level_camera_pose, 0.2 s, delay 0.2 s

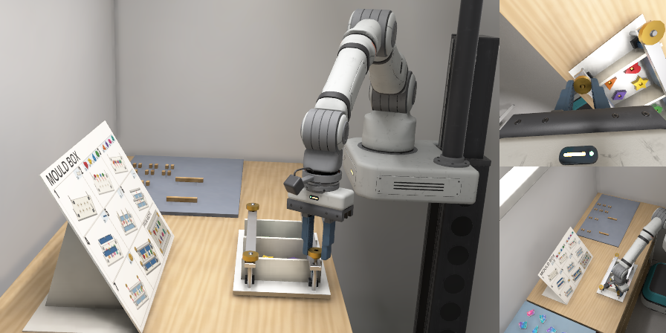R 139 445 1062, 0 100 0, -83 0 56, 27. Base. Camera 537, 1 27 96, 100 -4 0
R535611515500600500417500556027 B500500500

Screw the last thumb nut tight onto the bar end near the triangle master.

R535613515500600500417500556000
